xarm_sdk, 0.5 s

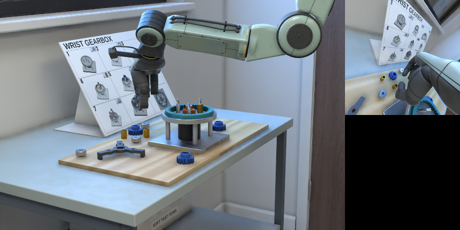R 604 167 101, 4 -4 -100, 74 -67 6, 10, tips 22 35 129, 23 77 130, 8 53 89, -13 48 79. Camera -422 1288 451, 62 -75 -24, -78 -63 -2
arm.set_servo_cartesian([604.0, 166.7, 101.2, 176.8, 0.3, 47.9])
arm.set_gripper_position(77)
arm.move_thumb(22.2, 35.2, 128.8)
arm.move_index(23.5, 76.6, 130.4)
arm.move_middle(8.2, 52.8, 89.5)
arm.move_ring(-13.2, 48.1, 79.4)

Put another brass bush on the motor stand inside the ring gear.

arm.set_servo_cartesian([644.6, 189.9, 58.0, 176.6, 0.0, 47.1])
arm.set_gripper_position(79)
arm.move_thumb(22.3, 35.3, 128.8)
arm.move_index(23.4, 76.6, 130.4)
arm.move_middle(8.2, 52.9, 89.6)
arm.move_ring(-13.3, 48.1, 79.5)
